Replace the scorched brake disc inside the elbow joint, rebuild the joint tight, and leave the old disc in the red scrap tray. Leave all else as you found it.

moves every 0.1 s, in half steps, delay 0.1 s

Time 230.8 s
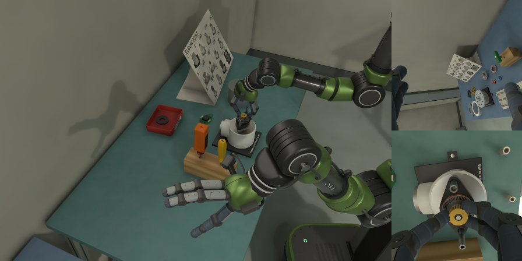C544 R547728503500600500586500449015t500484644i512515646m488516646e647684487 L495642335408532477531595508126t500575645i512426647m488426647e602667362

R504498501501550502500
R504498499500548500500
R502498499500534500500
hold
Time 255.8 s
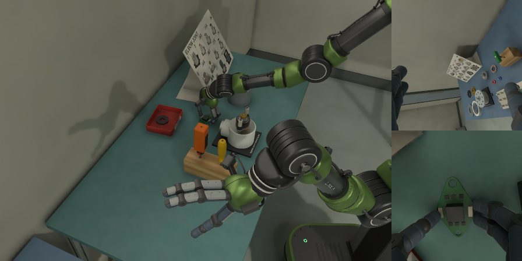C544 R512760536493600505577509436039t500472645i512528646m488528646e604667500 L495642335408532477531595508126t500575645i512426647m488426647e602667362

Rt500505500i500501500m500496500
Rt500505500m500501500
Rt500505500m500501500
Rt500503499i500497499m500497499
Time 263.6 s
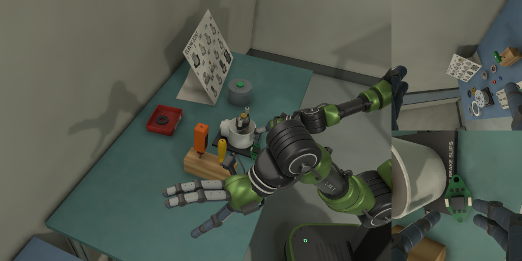C544 R566749483462591516587541474043t500469645i512529647m488530647e682680493 L495642335408532477531595508126t500575645i512426647m488426647e602666362

R492530503502500499500
R491540503
R489540506
R491534505
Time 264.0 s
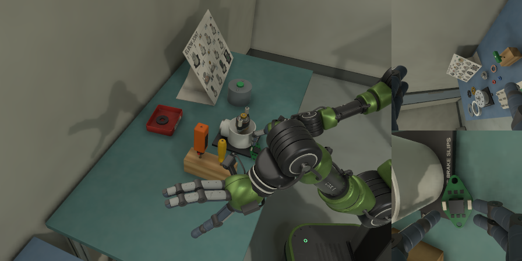C544 R564755484462591517588541475043t500469645i512529647m488530647e679681492 L495642335408532477531595508126t500575645i512426647m488426647e602666362

R493528505
hold
hold
R501504502
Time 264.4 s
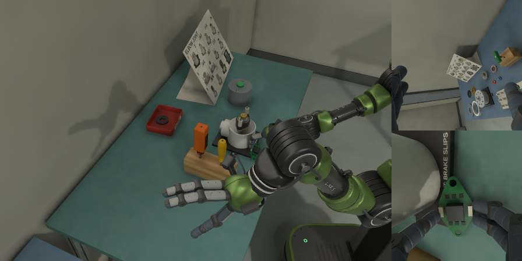C544 R563758484462591517588541475043t500469645i512529647m488528646e677682491 L495642335408532477531595508126t500575645i512426647m488426647e602666362

hold
R501502502m500502501
hold
Rt500505500i500495500m500497501
Rm500496501
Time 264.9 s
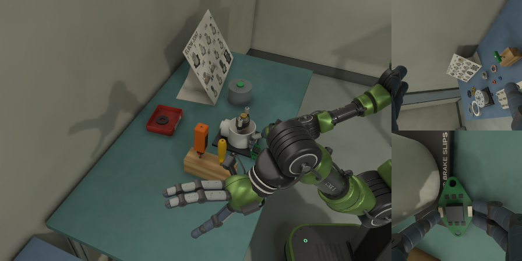C544 R563758484462591517588541475041t500470645i512528646m488527646e677682491 L495642335408532477531595508126t500575645i512426647m488426647e602666362

R503502501502500499500t500505500
Rt500505500i500501500m500501500
Rt500505500i500501500
Rt500503499i500498499m500498499
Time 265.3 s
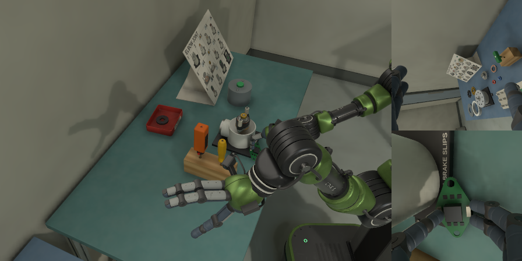C544 R563758484462591517588541475034t500475646i512526647m488525646e677682491 L495642335408532477531595508126t500575645i512426647m488426647e602666362

Rt500509497i500490498m500491498
Rt500516494i500485496m500485496
Rt500519493i500484496m500484496
Ri500485496
hold
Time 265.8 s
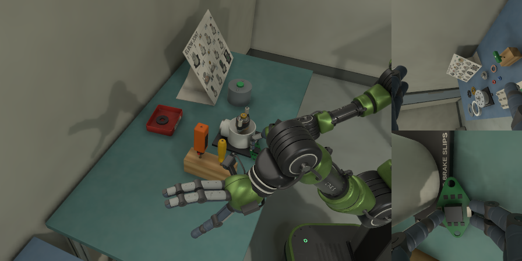C544 R563758484463591517588541475033t500475645i512525646m488525646e677682491 L495642335408532477531595508126t500575645i512426647m488426647e602666362

R501500502
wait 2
R503498501
R503496501
R502494499
R502492499
